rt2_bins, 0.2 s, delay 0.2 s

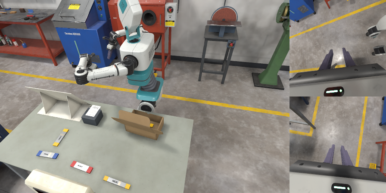R 467 -271 951, 37 0 -93, 0 -100 -1, 26. L 473 62 969, 17 -43 -89, -97 8 -23, 40. Base. Camera -394 1228 1869, 24 -71 -67, -96 -26 -7

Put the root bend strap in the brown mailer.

0 128 128 128 128 128 128 204 101 149 125 130 146 164 105 128 128 128
